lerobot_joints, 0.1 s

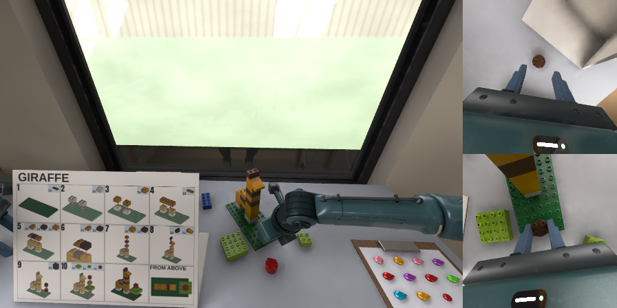R joints 81 37 -102 111 56 -61 54, 471 -85 771, 37 19 -91, 49 -87 1, 30. L joints 88 87 -99 77 104 -76 -78, 390 570 815, 9 -18 -98, -91 -41 0, 51. Torso joints 303. Base. Camera 118 4 1254, 85 4 -52, 4 -100 0
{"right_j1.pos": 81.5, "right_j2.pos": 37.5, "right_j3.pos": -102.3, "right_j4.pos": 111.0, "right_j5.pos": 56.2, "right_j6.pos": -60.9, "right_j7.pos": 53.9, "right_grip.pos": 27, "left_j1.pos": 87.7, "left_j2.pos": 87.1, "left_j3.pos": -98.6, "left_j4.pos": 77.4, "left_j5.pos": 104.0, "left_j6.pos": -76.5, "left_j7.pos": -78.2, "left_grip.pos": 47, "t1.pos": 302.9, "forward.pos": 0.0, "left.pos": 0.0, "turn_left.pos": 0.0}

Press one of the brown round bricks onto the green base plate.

{"right_j1.pos": 79.8, "right_j2.pos": 36.8, "right_j3.pos": -103.0, "right_j4.pos": 109.4, "right_j5.pos": 54.9, "right_j6.pos": -59.7, "right_j7.pos": 54.0, "right_grip.pos": 0, "left_j1.pos": 87.6, "left_j2.pos": 86.8, "left_j3.pos": -98.6, "left_j4.pos": 77.1, "left_j5.pos": 104.0, "left_j6.pos": -76.5, "left_j7.pos": -78.3, "left_grip.pos": 47, "t1.pos": 302.5, "forward.pos": 0.0, "left.pos": 0.2, "turn_left.pos": 0.0}
